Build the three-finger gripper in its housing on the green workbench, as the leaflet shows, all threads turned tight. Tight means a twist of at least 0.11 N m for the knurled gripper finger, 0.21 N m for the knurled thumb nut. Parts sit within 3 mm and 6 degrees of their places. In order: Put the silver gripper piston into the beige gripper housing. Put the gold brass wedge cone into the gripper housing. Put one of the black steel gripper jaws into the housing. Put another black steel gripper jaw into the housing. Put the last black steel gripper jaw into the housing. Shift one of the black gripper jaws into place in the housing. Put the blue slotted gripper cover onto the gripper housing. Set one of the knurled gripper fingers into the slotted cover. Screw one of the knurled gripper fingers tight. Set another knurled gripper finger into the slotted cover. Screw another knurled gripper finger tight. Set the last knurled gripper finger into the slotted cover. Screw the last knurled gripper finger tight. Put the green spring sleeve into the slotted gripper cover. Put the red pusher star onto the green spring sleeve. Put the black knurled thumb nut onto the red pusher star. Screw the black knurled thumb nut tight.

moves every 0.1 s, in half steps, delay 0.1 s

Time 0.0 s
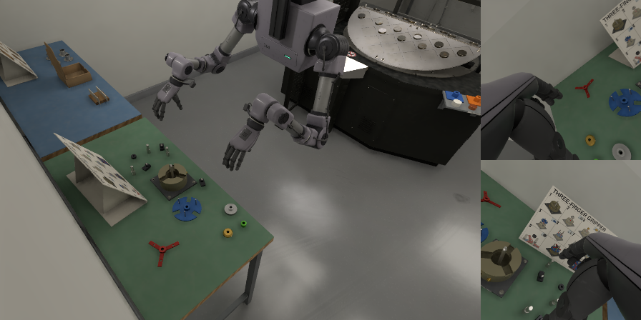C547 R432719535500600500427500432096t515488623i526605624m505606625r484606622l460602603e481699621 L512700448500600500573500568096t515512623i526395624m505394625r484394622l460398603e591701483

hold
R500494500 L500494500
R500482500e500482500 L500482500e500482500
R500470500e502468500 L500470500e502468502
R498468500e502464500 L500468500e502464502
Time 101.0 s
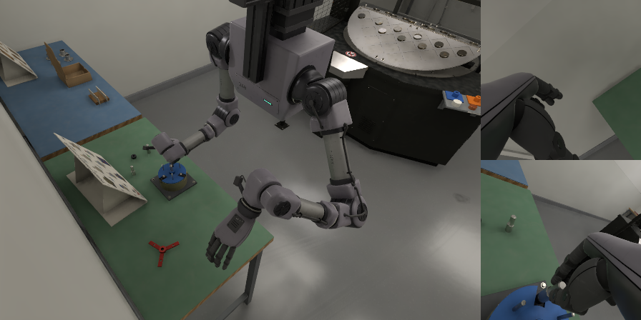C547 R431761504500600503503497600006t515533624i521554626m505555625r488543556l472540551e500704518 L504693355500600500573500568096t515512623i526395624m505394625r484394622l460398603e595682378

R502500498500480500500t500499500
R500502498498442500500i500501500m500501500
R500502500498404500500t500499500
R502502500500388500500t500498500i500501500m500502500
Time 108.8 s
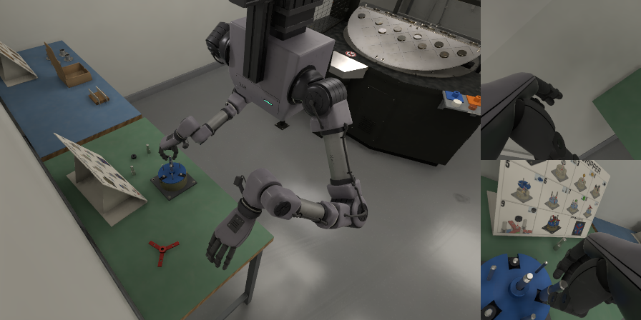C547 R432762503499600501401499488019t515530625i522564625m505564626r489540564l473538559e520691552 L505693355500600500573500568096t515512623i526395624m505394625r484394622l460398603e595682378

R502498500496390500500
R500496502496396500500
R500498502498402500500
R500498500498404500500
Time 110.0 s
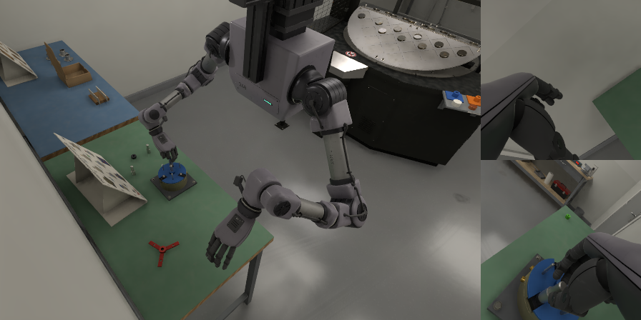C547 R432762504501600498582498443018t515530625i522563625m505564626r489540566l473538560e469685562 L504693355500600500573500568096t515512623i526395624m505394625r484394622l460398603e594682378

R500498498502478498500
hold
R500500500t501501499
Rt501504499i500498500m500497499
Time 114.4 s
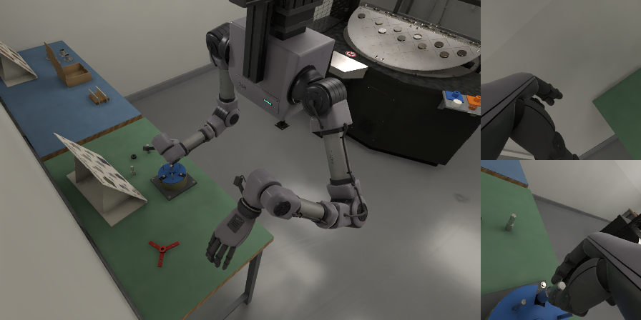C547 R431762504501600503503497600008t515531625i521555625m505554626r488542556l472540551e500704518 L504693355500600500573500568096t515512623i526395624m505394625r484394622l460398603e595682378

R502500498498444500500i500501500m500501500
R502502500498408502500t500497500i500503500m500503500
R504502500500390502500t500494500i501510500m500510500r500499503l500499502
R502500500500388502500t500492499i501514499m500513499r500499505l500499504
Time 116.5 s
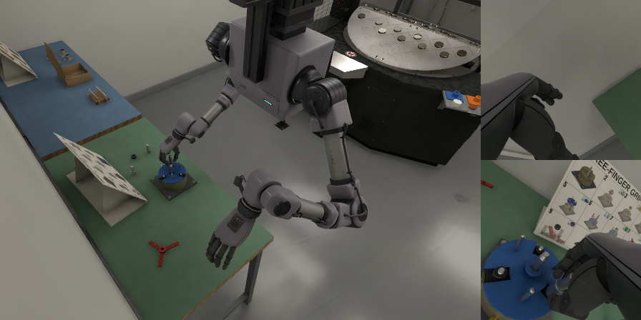C547 R432768503499600498416498446020t515528624i522564625m505563625r489540566l473538560e512688561 L504693355500600500573500568096t515512623i526395624m505394625r484394622l460398603e595682378

Rt500503500i500495500m500495500
Rt500503500i500495500m500494500
Rt501500500i500498500m500498499
Rt501510497i500496498m500495497r500500499l500500499
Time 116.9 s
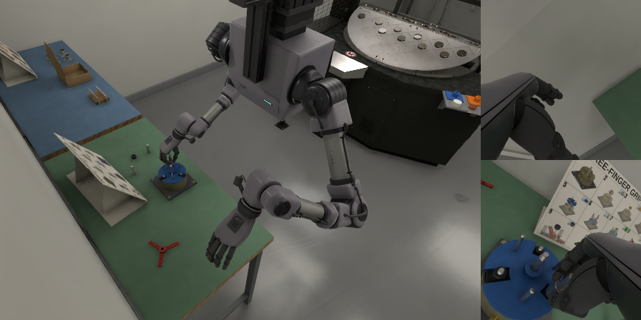C547 R432768503498600498416498446014t515530624i522559626m505559626r489540566l473538560e512688561 L504693355500600500573500568096t515512623i526395624m505394625r484394622l460398603e595682378

Rt502519494i499492497m500492495r500500497l500500497
R500500502500508500500t502523492i499490496m500489495
R500500502500540500500t501515495i499493497m500492496r500500497l500500497
R500500500500568500500r500500497l500500498
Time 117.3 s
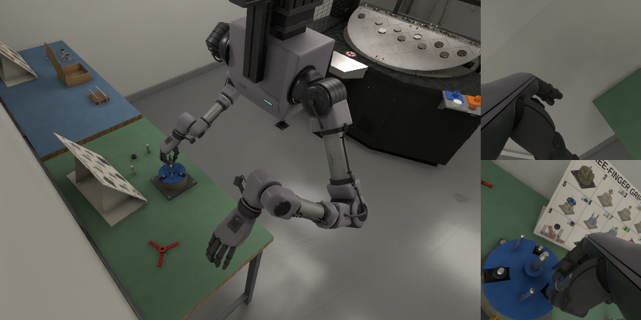C547 R432768503499600498414498448011t515532624i521558625m505558625r489540564l473538557e513688561 L504693355500600500573500568096t515512623i526395624m505394625r484394622l460398603e595682378

R500500498502580500500t502516495i499492497m500491496l500500498
R500500500502582500500t502519493i499491497m500489495r500500497l500500498
R500500500502580500500t502521492i499490496l500501498
R500500500502578500500i499489496m500488494r500501497l500501498
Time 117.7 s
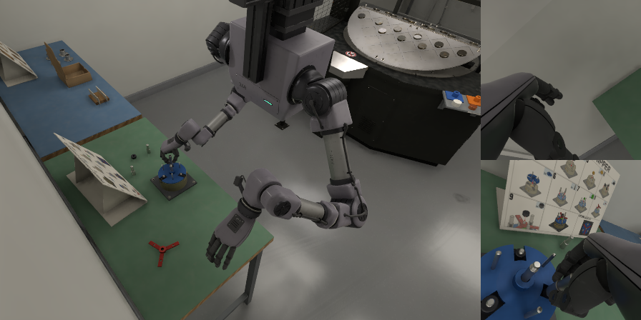C547 R432768503498600500400498500011t515532624i521558625m505559625r489540560l473538554e520693548 L504693355500600500573500568096t515512623i526395624m505394625r484394622l460398603e595682378

R500500500502574500500l500501498
R502500500502576500500r500501498
R502500500502574500500
R502500500500576498500t503521492r500501499l500501499
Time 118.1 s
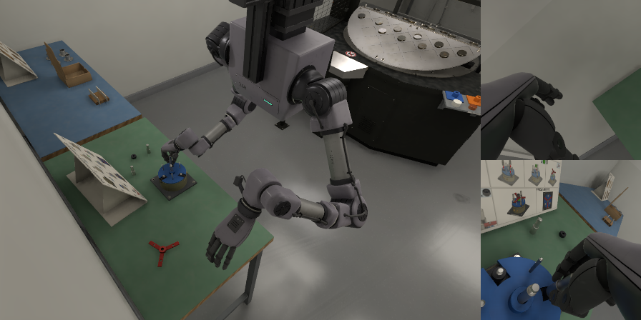C547 R432768503498600501416498554010t514533624i521558625m505559625r488541557l473539552e519698533 L504693355500600500573500568096t515512623i526395624m505394625r484394622l460398603e595682378

R502500502500576498500
R502500502502576498500
R504500500502576496500t507521492i499491497r500501499l500501500
R504500500500566496500
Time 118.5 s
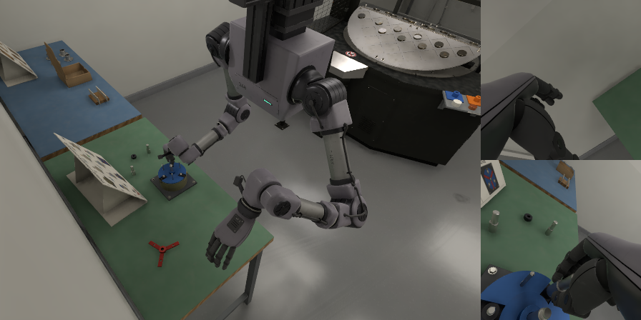C547 R431768503498600502457498590010t511533623i521557624m505559625r488542556l472540551e510703523 L504693355500600500573500568096t515512623i526395624m505394625r484394622l460398603e595682378

R504500500500538498500t510521493m500486494
hold
hold
Rt501520493i499493498m500482492
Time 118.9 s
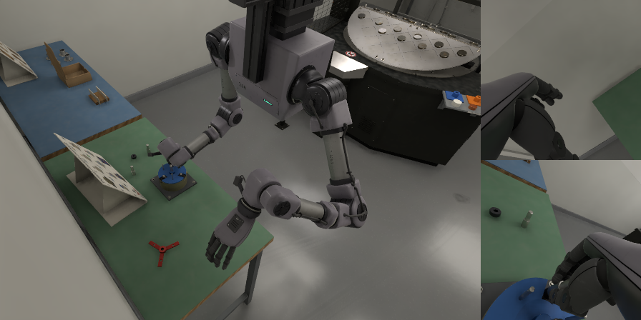C547 R431768503499600502487498599007t517535623i521555624m505560626r488543555l472540551e503704519 L504693355500600500573500568096t515512623i526395624m505394625r484394622l460398603e595682378

R506502501500500498500t498512496i500496499m500488495
Rt498501500i500499500m500498499
Rt498498500i500501500m500501500
Rt498498500i500502500m500501500
Rt498498500i500502500m500501500
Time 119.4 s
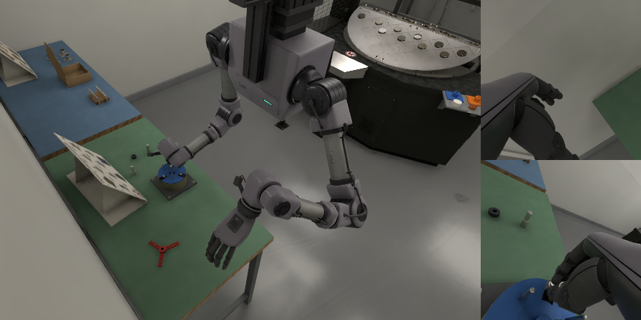C547 R431768504500600503487497599007t520536623i521555624m505561626r488543555l472540551e503704519 L504693355500600500573500568096t515512623i526395624m505394625r484394622l460398603e595682378

Rt498498500i500502500m500501500
Rt498496500i500504500m500504500
Rt497492500i501510500m500507499r500498504l500499503
Rt497491500i501511500m500505499r500499505l500499504
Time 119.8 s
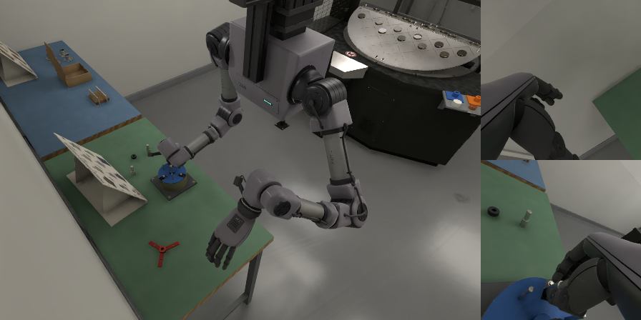C547 R432768504500600503487497599014t518532624i521558625m505563626r488543555l472540551e503704518 L504693355500600500573500568096t515512623i526395624m505394625r484394622l460398603e595682378

Rt497493500i501509500r500500506l500499504
R500492498t499499501i500503501r500499506l500499504
R500472500t500502501i500499501l500499504
R500454500r500499503l500499503
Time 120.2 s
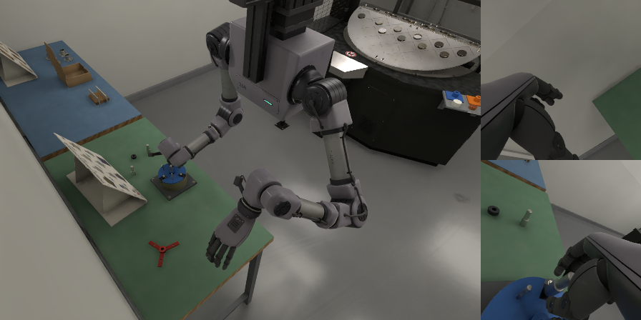C547 R432768503500600502487498599031t515523624i523570625m505568625r488541562l473539556e504704519 L504693355500600500573500568096t515512623i526395624m505394625r484394622l460398603e595682378

R498442500l500499502
R493446505500494500500r500500501
R473466525500478500500
R452490547500462500500
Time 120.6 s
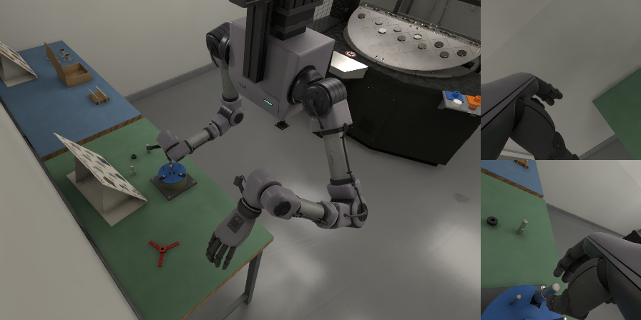C547 R431757504500600502485498599027t515526625i522568626m505568625r489540565l473538559e505704520 L504693355500600500573500568096t515512623i526395624m505394625r484394622l460398603e595682378

R437512561500448500500
R430526567500442500500
R428532570500440500500
R427532572500440502500
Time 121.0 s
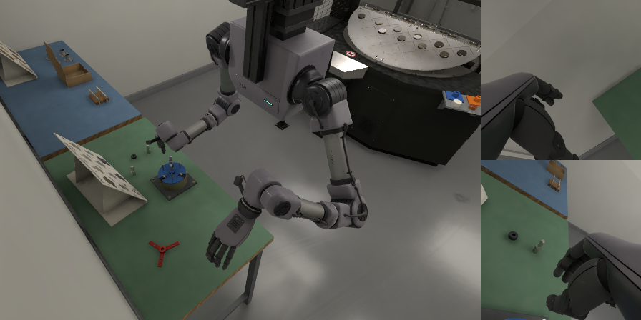C547 R419758516500600502452498588027t515526625i522568626m505568625r489540566l473538559e499701538 L505693355500600500573500568096t515512623i526395624m505394625r484394622l460398603e595682378

R428532570498438502500
R428532570498438502500
R428530570498440502500
R434532565498446502500
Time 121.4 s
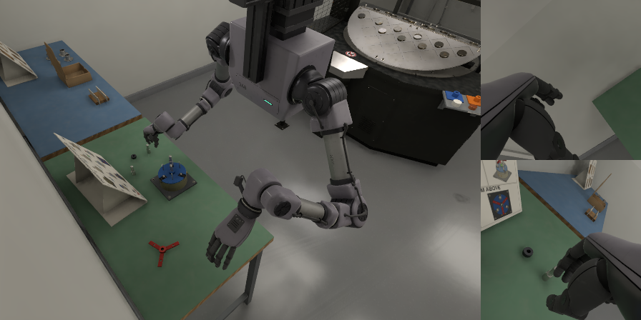C547 R404765531499600502418498558027t515526625i522568626m505568625r489540566l473538559e490691559 L504693355500600500573500568096t515512623i526395624m505394625r484394622l460398603e595682378

R454534547500462502500
R475532527500478502500
R491518509498490502500
R496506504
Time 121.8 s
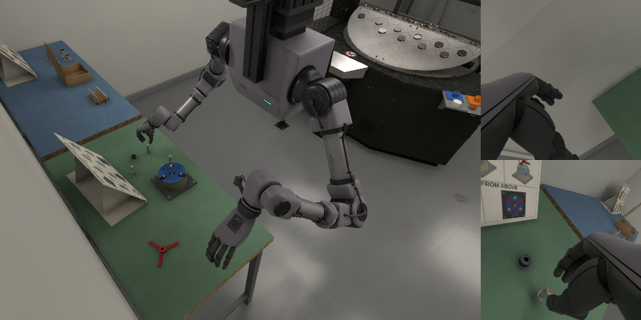C547 R393772541498600501405498531027t515526625i522568626m505568625r489540566l473538559e482686566 L504693355500600500573500568096t515512623i526395624m505394625r484394622l460398603e595682378

R500500502500500500500
hold
R500500500
R498506502t500501500i500499500m500499500
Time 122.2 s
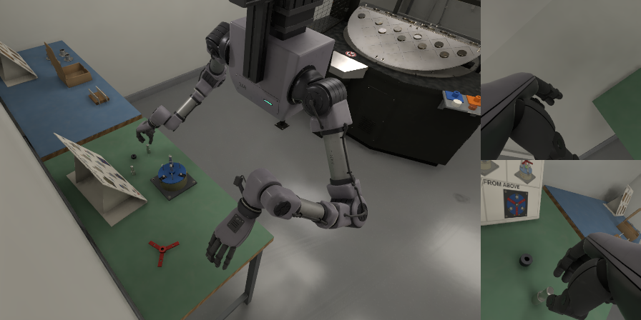C547 R393773541498600501404498529027t515526625i522568626m505568625r489540566l473538559e482686566 L504693355500600500573500568096t515512623i526395624m505394625r484394622l460398603e595682378

R498526502
R498540500
R500540498
R500530500
